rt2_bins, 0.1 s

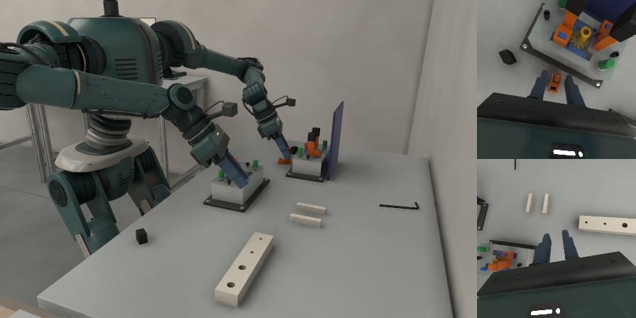R 509 -134 116, 58 27 -77, 42 -91 0, 23. L 444 274 40, 46 19 -86, 38 -93 0, 34. Base. Camera 869 -778 438, -46 81 -35, 87 50 1

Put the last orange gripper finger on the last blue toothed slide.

0 128 128 128 128 128 128 202 129 129 126 128 128 128 176 128 128 128
